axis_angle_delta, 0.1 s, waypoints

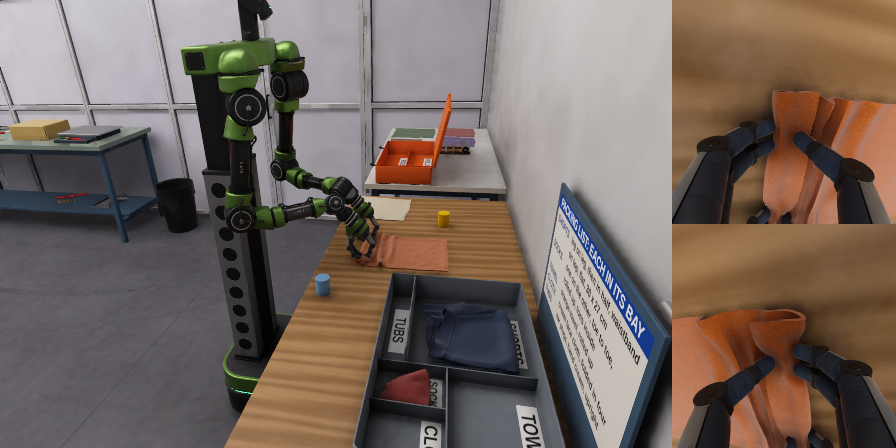R 421 -69 22, 16 6 -98, -99 6 -16, 19, tips 0 -18 145, 12 18 146, -12 17 146. L 413 81 21, 16 -6 -98, 99 5 16, 19, tips 0 19 146, 12 -18 147, -12 -17 147. Base. Camera 684 -1526 849, -22 88 -42, 97 22 -5

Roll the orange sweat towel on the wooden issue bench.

right position: 0.2 -0.1 -0.1; rotation: -0.13 -0.99 0.01 1.7; gripper: 1.3; thumb: 0.0 0.3 0.0; index: 0.0 -0.3 0.0; middle: 0.0 -0.4 0.0
left position: 0.2 0.0 0.0; rotation: 0.05 -1.00 -0.01 1.7; gripper: 1.3; thumb: 0.0 -0.4 0.0; index: 0.0 0.4 0.0; middle: 0.0 0.3 0.0
base: 0.0 0.0 0.0
